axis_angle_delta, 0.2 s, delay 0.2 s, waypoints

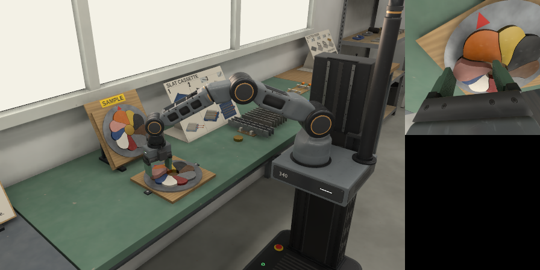R 489 -419 53, 0 0 -100, -97 23 0, 75. Base. Camera 1263 496 755, -68 -60 -43, -66 75 -2

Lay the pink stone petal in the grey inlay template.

position: -0.1 0.2 -0.6; rotation: 0.06 0.04 1.00 1.0; gripper: 5.6
base: 0.1 0.0 0.0
